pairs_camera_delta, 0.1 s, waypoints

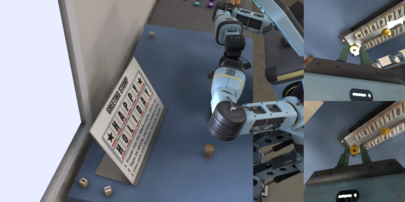R 344 -94 1502, -3 73 68, -54 56 -62, 32. L 302 30 1373, -2 72 70, 83 -38 41, 32. Base. Camera 1033, 2 -72 -69

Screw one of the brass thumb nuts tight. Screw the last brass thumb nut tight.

R: position x=-1 y=+1 z=+1 rotation rx=+1.4 ry=-39.0 rz=-36.8 grip=+1 | L: position x=+0 y=+0 z=+0 rotation rx=+0.9 ry=-38.6 rz=-37.6 | base forward=+0 left=+1 turn_left=+0.0
